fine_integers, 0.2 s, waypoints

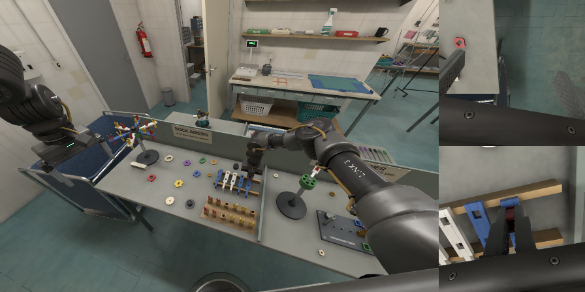R 598 -231 914, 0 0 -100, -39 -92 0, 8. L 449 353 1270, 0 0 -100, -81 59 0, 110. Base. Camera 132 -8 1623, 72 -7 -69, -10 -99 0
59821,-23105,91447,-30777,6274,8,843,44892,35315,126959,14213,-28006,-16,11000,0,0,0

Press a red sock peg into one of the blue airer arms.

59839,-23101,91430,-30709,6487,-10,2443,44942,35267,126982,14263,-27954,-7,11000,-1,1,-12
